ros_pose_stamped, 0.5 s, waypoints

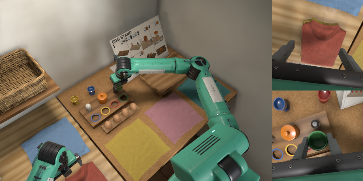R 714 -206 151, 32 -5 -95, -17 -98 0, 45. L 477 280 169, -1 0 -100, 0 -100 0, 110. Base. Camera 90 266 1070, 44 -43 -79, -69 -72 1
right_pose: {position: {x: 0.7137, y: -0.2064, z: 0.1509}, orientation: {x: 0.983, y: -0.086, z: 0.163, w: 0.013}}
right_gripper: {position: 0.0451}
left_pose: {position: {x: 0.4771, y: 0.2803, z: 0.1692}, orientation: {x: -1.000, y: 0.000, z: 0.004, w: 0.001}}
left_gripper: {position: 0.1100}
base: {forward: 0.0000, left: 0.0000, turn_left: 0.000}

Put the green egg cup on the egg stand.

right_pose: {position: {x: 0.6841, y: -0.2110, z: 0.1030}, orientation: {x: 0.984, y: -0.086, z: 0.158, w: 0.013}}
right_gripper: {position: 0.0383}
left_pose: {position: {x: 0.4774, y: 0.2802, z: 0.1691}, orientation: {x: -1.000, y: 0.000, z: 0.004, w: 0.002}}
